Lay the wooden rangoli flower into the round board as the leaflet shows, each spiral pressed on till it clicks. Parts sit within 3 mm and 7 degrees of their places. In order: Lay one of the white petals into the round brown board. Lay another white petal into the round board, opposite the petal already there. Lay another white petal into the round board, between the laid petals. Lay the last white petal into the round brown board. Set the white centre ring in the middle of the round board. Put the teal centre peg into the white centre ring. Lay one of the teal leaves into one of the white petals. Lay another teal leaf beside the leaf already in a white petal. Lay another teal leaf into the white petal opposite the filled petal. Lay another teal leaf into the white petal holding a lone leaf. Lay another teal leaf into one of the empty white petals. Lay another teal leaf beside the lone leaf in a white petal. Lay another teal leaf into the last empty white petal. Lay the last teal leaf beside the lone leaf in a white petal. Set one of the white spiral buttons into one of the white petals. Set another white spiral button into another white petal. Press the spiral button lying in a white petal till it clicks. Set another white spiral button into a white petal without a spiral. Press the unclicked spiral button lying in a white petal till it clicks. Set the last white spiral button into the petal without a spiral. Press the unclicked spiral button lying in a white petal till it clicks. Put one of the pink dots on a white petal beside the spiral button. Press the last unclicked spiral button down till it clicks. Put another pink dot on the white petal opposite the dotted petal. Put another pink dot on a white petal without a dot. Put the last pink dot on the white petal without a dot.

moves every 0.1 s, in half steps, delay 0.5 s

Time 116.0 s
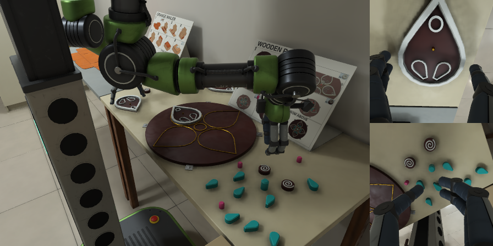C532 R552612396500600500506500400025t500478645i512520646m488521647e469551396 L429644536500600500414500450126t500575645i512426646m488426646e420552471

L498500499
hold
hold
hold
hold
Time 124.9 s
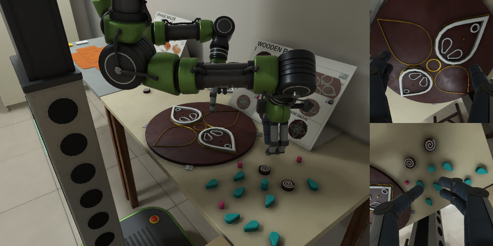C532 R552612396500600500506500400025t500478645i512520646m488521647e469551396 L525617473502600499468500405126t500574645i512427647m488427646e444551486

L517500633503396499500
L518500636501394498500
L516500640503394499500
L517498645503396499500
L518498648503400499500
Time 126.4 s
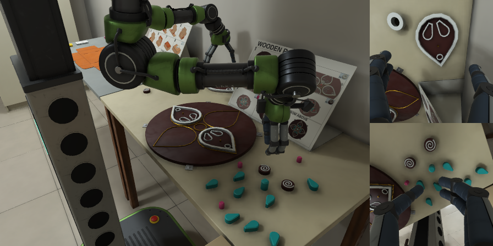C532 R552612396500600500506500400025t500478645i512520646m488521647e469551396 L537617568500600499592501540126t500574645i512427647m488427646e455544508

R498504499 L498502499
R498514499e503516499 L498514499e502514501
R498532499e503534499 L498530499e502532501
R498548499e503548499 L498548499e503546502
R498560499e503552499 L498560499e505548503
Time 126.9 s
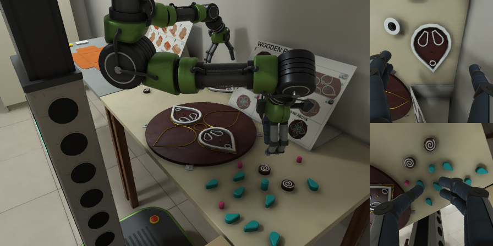C532 R552612396500600500506500400025t500478645i512520646m488521647e469551396 L538617572500600500588500547126t500574645i512427647m488427646e457543511

R498558499e503550499 L500558500e505548503
R498554499e503550499 L498554499e503548502
R500548500e503550499 L498548499e502548501
R498548499e503550499 L497548498e502548501
R498546499e503550499 L498544499e502548501
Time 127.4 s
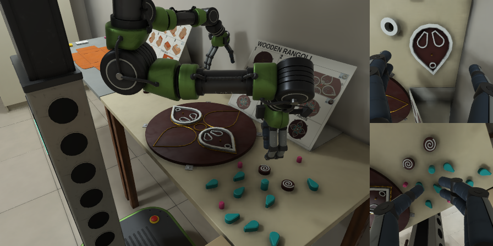C532 R552617396500600500506500400025t500478645i512520646m488521647e469556396 L538622572500600500588500547126t500574645i512427647m488427646e457547511

R498540499e500550500 L498538499e500550500
R498526499e500542500 L498526499e498542499
hold
hold
hold
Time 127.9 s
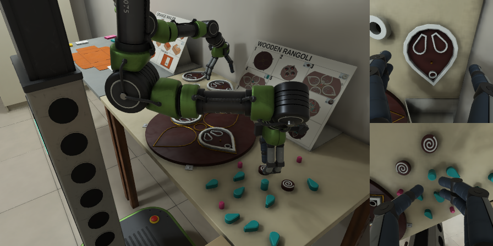C532 R552628396500600500506500400025t500478645i512520646m488521647e469567396 L538633572500600500588500547126t500574645i512427647m488427646e457558511

hold
hold
L499508497t500501500i500499500m500499500
L500516496
L500524496
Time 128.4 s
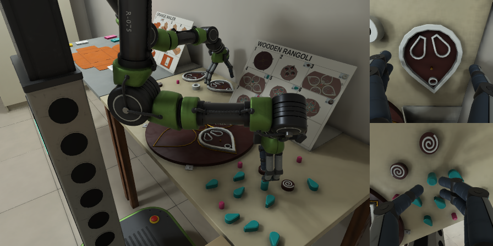C532 R552635396500600500506500400025t500478645i512520646m488521647e469575396 L538640572500600500588500547126t500574645i512427647m488427646e457566511

L499524497
L497524496
L497520498
L498516499
L500508500
hold
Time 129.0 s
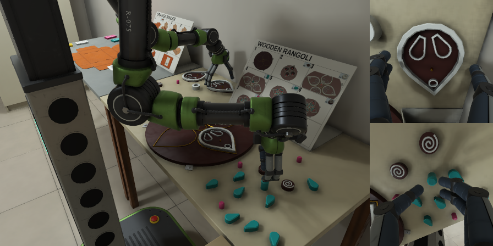C532 R552635396500600500506500400025t500478645i512520646m488521647e469574396 L538642572500600500588500547126t500575645i512426646m488426646e457565511

hold
hold
hold
hold
L497498496
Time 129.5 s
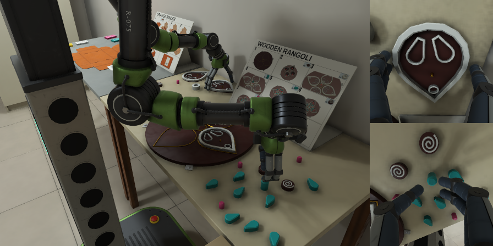C532 R552635396500600500506500400025t500478645i512520646m488521647e469574396 L538647572500600500588500547126t500575645i512426646m488426646e458565512

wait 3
Lt500495500i500505500m500505500
Lt500494500
Li500505500m500505500
Lt500495500i500505500m500505500
Lt500500501i500500501m500505500
Lm500505500
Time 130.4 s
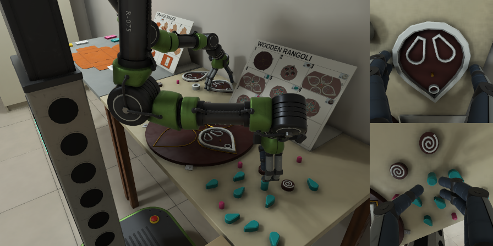C532 R552635396500600500506500400025t500478645i512520646m488521647e469574396 L538647571500600500588500547126t500575645i512426646m488426646e458565511

Lt500493502i500505501m500503501
Lt500486503i500510502m500506502
L498496499t500481503i500513502m500509503
L498478499t500484503m500511503
L496454495500502500500i500514503m500512503
L486428472500514500500m500513503
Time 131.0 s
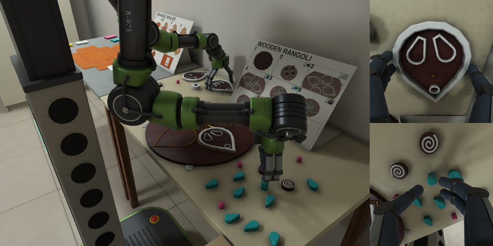C532 R552635396500600500506500400025t500478645i512520646m488521647e469574396 L538647571500600500588500547123t500571645i512430647m488434646e458565511

L472418439502526501500
L456434402500540500500
L443462376500548500500
L437484364499554502500
L434494360499558502500
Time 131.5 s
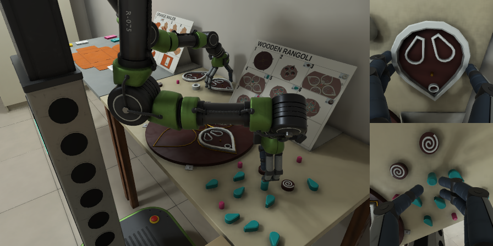C532 R552635396500600500506500400025t500478645i512520646m488521647e469574396 L538644571500600500588500547119t500567646i512431646m488432647e457566511

L435498358499562502500
L436500356497564501500
L436500356497566501500
L435500358497568501500
L435502358497568501500
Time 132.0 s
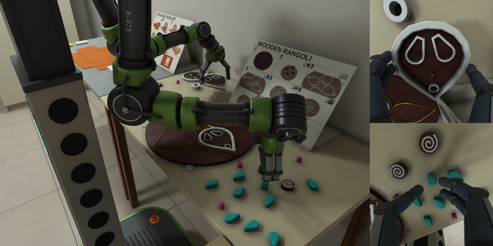C532 R552635396500600500506500400025t500478645i512520646m488521647e469574396 L530632554500600501597499523119t500567646i512431646m488433647e441573496

L435502358498568499500
L435502358498566499500t500487503i500515504m500512503
L435500358497564501500
L435500358497562501500
L435502358497558501500
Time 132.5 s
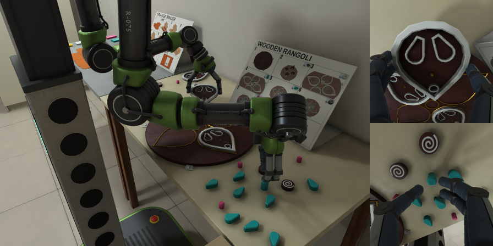C532 R552635396500600500506500400025t500478645i512520646m488521647e469574396 L515631519500600501596501471119t500567646i512431646m488433647e422576483

L436508361497554501500
L440516370497548501500
L453532400497536501500
L469542432497526501500
L483534465
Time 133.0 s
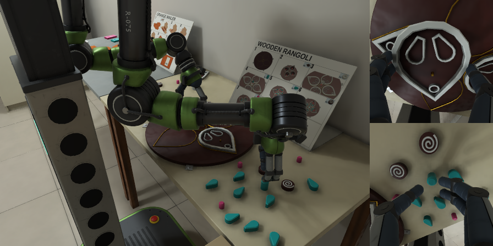C532 R552635396500600500506500400025t500478645i512520646m488521647e469574396 L501631488500600501570501428119t500568646i512432647m488433647e405574479

R500500500 L493518484
hold
hold
hold
hold
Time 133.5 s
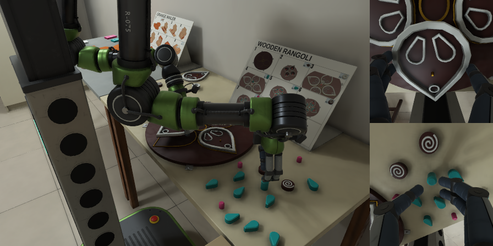C532 R552635396500600500506500400025t500478645i512520646m488521647e469574396 L489636463500600501543501410119t500568646i512432647m488433647e397572486

hold
L500500500
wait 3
L498506499500502500500
L498514499499504502500
L498520499
L498520499499502502500
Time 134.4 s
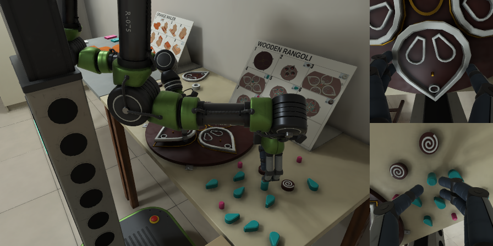C532 R552635396500600500506500400025t500478645i512520646m488521647e469574396 L489639461500600500540500409119t500568646i512432647m488433647e397572487

L498518499
L497514501
L497510501
L497506501
Li500516503m500511502
hold
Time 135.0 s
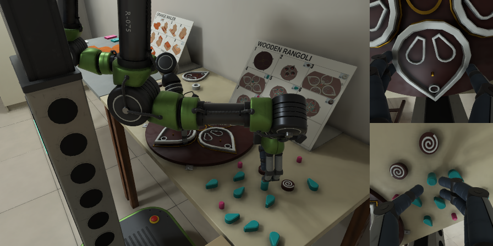C532 R552635396500600500506500400025t500478645i512520646m488521647e469574396 L489642461499600500539500408119t500568646i512432647m488433647e398572487

hold
L498504499t500493502i500508502m500505502
Lt500499500i500499500m500499500
Lt500501500i500498500m500498500
Lt500503500i500497500m500497500
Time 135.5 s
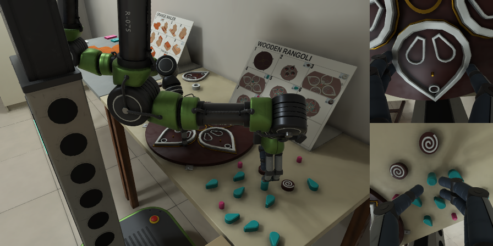C532 R552635396500600500506500400025t500478645i512520646m488521647e469574396 L489644461499600499539500408119t500568646i512432647m488433647e398572487

Lt500504500i500497500m500497500
hold
Li500500501m500498500
hold
L497486501i500501500
L497466501500502500500
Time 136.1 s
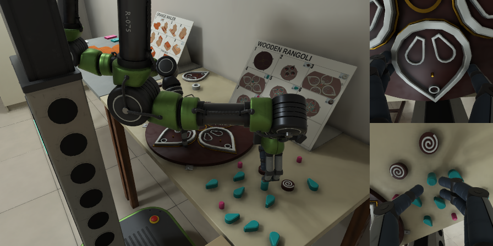C532 R552635396500600500506500400025t500478645i512520646m488521647e469574396 L488644461499600499539500408125t500571645i512428647m488430647e398572487

L501448523500514500500i500500499
L509440562500534500500
L513448604500554500500i500499500
L515468632500570500500
L517484645506574494500
L515494648512572482500t500501500
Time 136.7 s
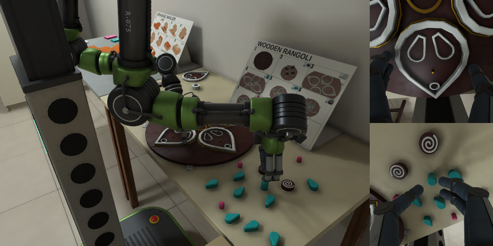C532 R552635396500600500506500400025t500478645i512520646m488521647e469574396 L488641461499600500538500407126t500574645i512428647m488427647e398572487

L514498643523568472500
L510500634533568466500
L508500624541572468500
L509500615548580476500
L510500609548588488500
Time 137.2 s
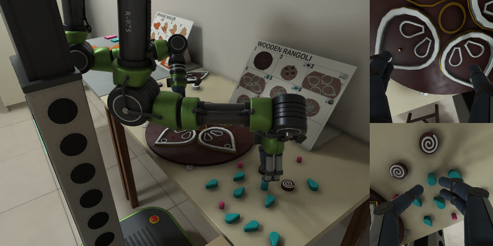C532 R552635396500600500506500400025t500478645i512520646m488521647e469574396 L492633486503600501494501400126t500574645i512427647m488427647e407574480

L510500604547594501500
L511500603543596513500
L511500603536596525500
L514498606525594537500
L517498613515592547500
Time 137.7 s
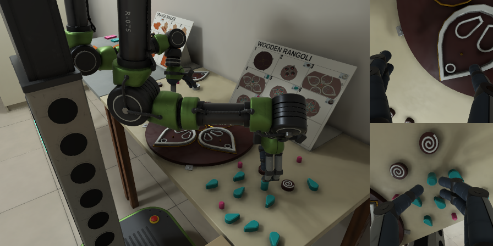C532 R552635396500600500506500400025t500478645i512520646m488521647e469574396 L495633513528595516451529418126t500575645i512427647m488427647e412575477

L519498625499586555500
L522498636485578560500
L523496648483576555500
L520494653489584535500
L517494654497592517500
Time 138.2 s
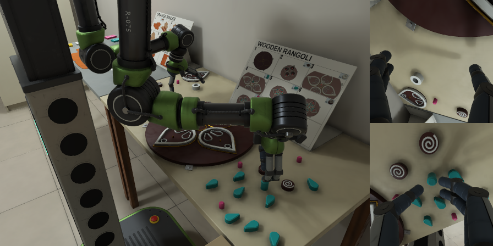C532 R552635396500600500506500400025t500478645i512520646m488521647e469574396 L498633538532593518406534489126t500575645i512427647m488427647e422576483

L515496653502594505500
L516500651502590501500
L517508649503582499500
L515522628503568499500
L511540591503552499500
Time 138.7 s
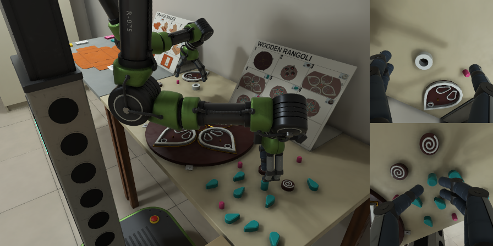C532 R553635396500600500506500400025t500478645i512520646m488521647e469574396 L502633569502600499413502549126t500575645i512427647m488427647e449570504

L506540551503534499500
L502524522
hold
L500500500
hold
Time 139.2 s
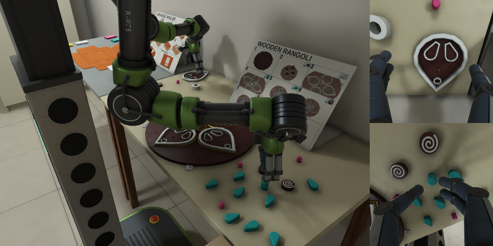C532 R552635396500600500506500400025t500478645i512520646m488521647e469574396 L506635601499600498457501590126t500575645i512427647m488427647e457561521

hold
hold
L499508497i500499500m500499500
L499516497503502499500
L499524497m500499500
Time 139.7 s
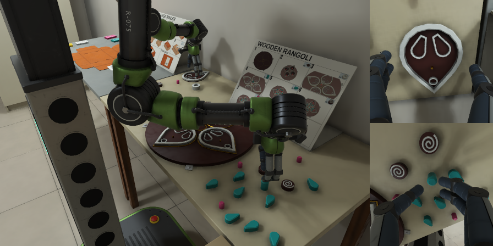C532 R552635396500600500506500400025t500478645i512520646m488521647e469574396 L506640605499600499467501594126t500575645i512427647m488427647e459558526

L499526497
L499524497
L498520499
L500512500
L500506500
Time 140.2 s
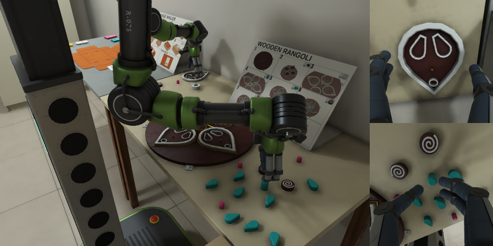C532 R552635396500600500506500400025t500478645i512520646m488521647e469574396 L507642605500600500467500595126t500575645i512426647m488426647e460558526

hold
hold
hold
hold
hold
